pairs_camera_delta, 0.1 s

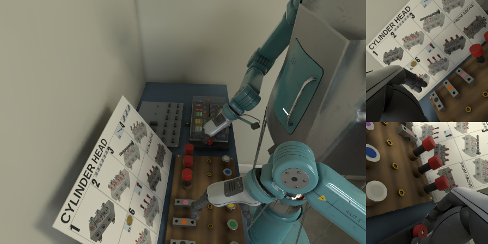R 101 72 864, -12 57 81, -90 28 -33, 13, tips 16 25 125, 15 63 126, 7 44 75. L 91 212 525, 3 77 64, 100 3 -8, 96, tips 15 12 123, 21 -106 124, 4 -106 125. Base. Camera 647, 0 -77 -64

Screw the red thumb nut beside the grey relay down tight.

R: position x=+0 y=+0 z=+1 grip=-13 thumb thumb_x=+0 thumb_y=+16 thumb_z=-4 index index_x=+2 index_y=-12 index_z=-5 middle middle_x=+0 middle_y=+0 middle_z=-3 | L: position x=+0 y=+0 z=+0 | base forward=+0 left=+0 turn_left=+0.0
